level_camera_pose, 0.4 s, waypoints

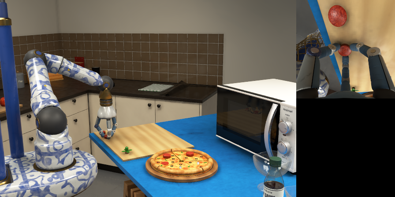R -205 554 1649, 0 100 2, 98 1 -22, 28, tips 0 -23 146, 18 10 146, -19 11 146. Base. Camera 579, 0 22 97, 100 2 0
R449639662500600502598501478028t500500500i500500500m500500500 B500500500

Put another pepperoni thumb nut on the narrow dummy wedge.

R449637662500600502598501478012t500511496i486492493m514492493
